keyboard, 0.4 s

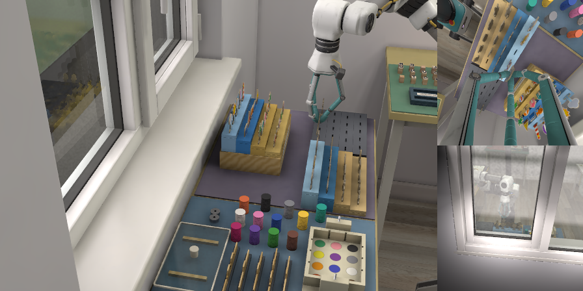R 273 770 1331, 0 100 0, -98 0 22, 0, tips 0 -6 199, 5 5 198, -4 5 198. Base. Camera 937, 0 54 84, 100 0 0

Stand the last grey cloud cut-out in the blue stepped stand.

> a6 f48 s27 z6
